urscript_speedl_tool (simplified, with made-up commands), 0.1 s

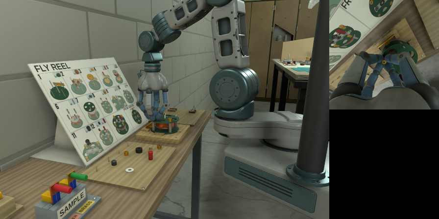R -43 242 865, 0 100 0, 97 0 -23, 12, tips 0 -16 157, 15 0 158, 0 15 158, -16 0 157. Base. Camera 317, 0 25 97, 100 1 0

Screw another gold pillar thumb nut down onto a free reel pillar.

speedl(in_tool([0.000, 0.004, -0.004, 0.00, 0.01, -1.72]), a=5)
rq_move(218)
set_thumb([0.000, -0.015, 0.001])
set_index([0.024, 0.000, -0.003])
set_middle([0.000, 0.021, 0.001])
set_ring([-0.015, 0.000, 0.001])
set_base([0.000, 0.000, 0.00])
